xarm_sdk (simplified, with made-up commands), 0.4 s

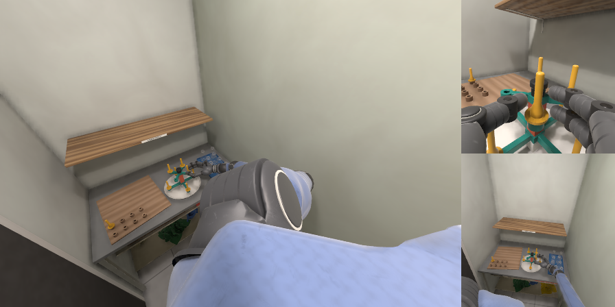R 547 -814 966, 98 15 -13, 16 -99 2, 31, tips 0 -27 176, 15 24 178, -15 29 178. Base. Head -77 38. Camera 70 -95 1759, 18 -76 -62, -97 -23 0
arm.set_servo_cartesian([547.4, -814.5, 966.4, 173.1, -82.5, 15.9])
arm.set_gripper_position(170)
arm.move_thumb(0.0, -26.6, 176.5)
arm.move_index(15.2, 24.1, 177.8)
arm.move_middle(-15.2, 28.7, 177.9)
base.move(0.0, 0.0, 0.0)
head.move(-77.0, 38.0)

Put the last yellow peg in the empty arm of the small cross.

arm.set_servo_cartesian([511.2, -806.8, 1002.1, 172.9, -82.6, 16.1])
arm.move_thumb(0.0, -27.4, 176.4)
arm.move_index(15.2, 24.8, 177.7)
arm.move_middle(-15.2, 25.6, 177.8)
head.move(-76.9, 38.0)
